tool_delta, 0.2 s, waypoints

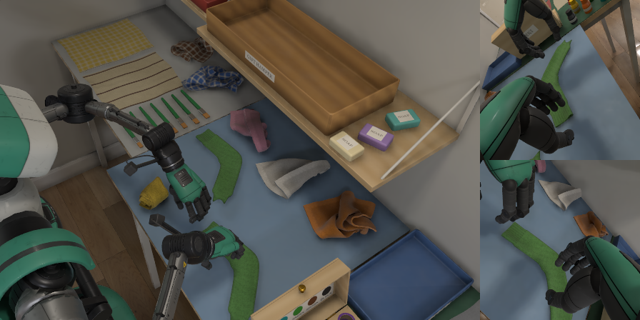R -46 980 561, 1 100 -1, 65 0 76, 40, tips 15 19 124, 21 74 125, 4 75 125, -13 75 122, -27 77 109. L -131 1003 709, 1 100 0, -68 1 74, 39, tips 15 -20 124, 21 -74 126, 4 -74 125, -13 -75 122, -28 -77 110. Base. Camera 1092, 1 75 67, 100 -1 0

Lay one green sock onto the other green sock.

R495502504500501500499t500500500i500500500m500500500r500501500l500501500 L498495502499500500499t500500500i500500500m500500500r500499500l500500500 B523469499
